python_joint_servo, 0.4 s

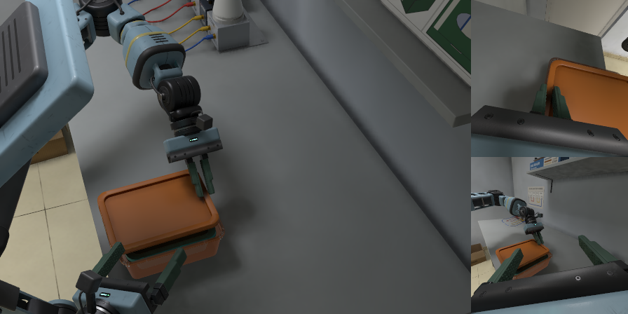R joints 56 29 5 140 -92 70 -28, 426 -138 1065, 40 91 -7, 87 -36 32, 110. L joints 140 59 -113 119 -71 34 -21, 504 140 908, 25 -68 -69, -94 -35 0, 13. Torso joints 329. Camera 558 -712 1842, 1 71 -70, 100 -1 0
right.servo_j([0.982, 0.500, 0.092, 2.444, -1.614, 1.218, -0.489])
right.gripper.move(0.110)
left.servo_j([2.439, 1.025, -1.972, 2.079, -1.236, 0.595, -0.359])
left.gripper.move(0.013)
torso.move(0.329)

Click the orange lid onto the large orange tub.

left.servo_j([2.432, 1.006, -1.965, 2.071, -1.245, 0.577, -0.353])
left.gripper.move(0.000)
